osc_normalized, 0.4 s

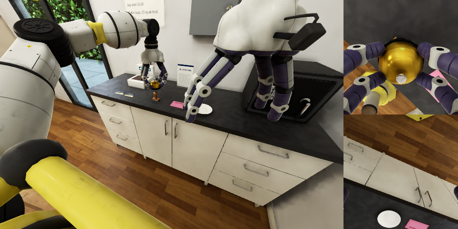R 468 0 1218, 0 0 -100, -45 89 0, 202, tips 29 -117 235, 29 116 235, -29 116 235, -29 -116 235. L 851 499 1061, 0 1 -100, 77 -64 0, 55, tips 30 40 234, 29 -40 234, -29 -40 234, -29 41 234. Camera 150 36 1409, 72 33 -61, 42 -91 0

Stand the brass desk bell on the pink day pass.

[0.000, 0.000, 0.000, 0.000, 0.000, 0.000, -1.00, 0.000, 0.000, 0.000, 0.000, 0.000, 0.000, 0.000, 0.000, 0.000, 0.000, 0.000, 0.000, 0.014, -0.571, -0.002, 0.000, 0.000, 0.000, 0.60, 0.000, 0.000, 0.000, 0.000, 0.000, 0.000, 0.000, 0.000, 0.000, 0.000, 0.000, 0.000]
